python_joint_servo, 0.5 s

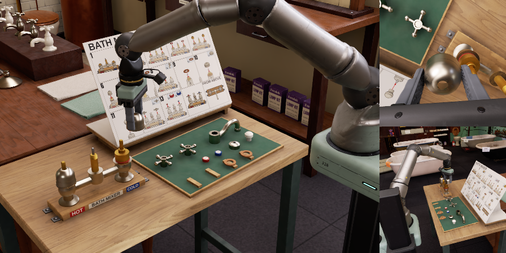R joints 31 47 -25 75 20 63 -4, 474 -449 1005, -1 0 -100, 82 57 -1, 52. Torso joints 581. Base. Camera 1186 677 1680, -56 -69 -47, -77 64 -1
arm.servo_j([0.541, 0.824, -0.442, 1.310, 0.355, 1.092, -0.063])
arm.gripper.move(0.052)
torso.move(0.581)
base.move(0.000, 0.000, 0.000)

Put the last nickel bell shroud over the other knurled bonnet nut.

arm.servo_j([0.511, 0.952, -0.414, 1.150, 0.370, 1.114, 0.029])
arm.gripper.move(0.042)
